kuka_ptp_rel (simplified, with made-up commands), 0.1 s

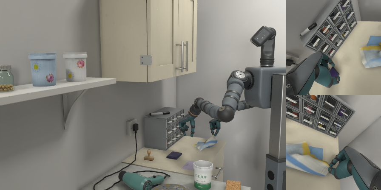R joints 55 11 -95 93 21 -58 73, 386 122 59, -5 12 -99, 88 48 2, 0, tips 16 34 124, 19 47 124, 6 45 62, -10 43 56, -22 42 51. L joints -52 36 40 135 35 -68 30, 245 388 123, -9 -1 -100, -90 -42 9, 22, tips 16 -21 125, 15 -72 125, 7 -43 74, -10 -40 66, -22 -39 60. Torso joints 816. Camera -1285 1165 621, 94 -30 -15, -31 -95 -1

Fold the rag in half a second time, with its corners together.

R: PTP_REL {A1 -1.13, A2 0.94, A3 -0.33, A4 -0.05, A5 -1.99, A6 -0.44, A7 2.96}
R: GRIP(0.2)
L: PTP_REL {A1 0.02, A2 0.00, A3 -0.06, A4 -0.04, A5 -0.04, A6 0.04, A7 0.00}
L: GRIP(22.2)
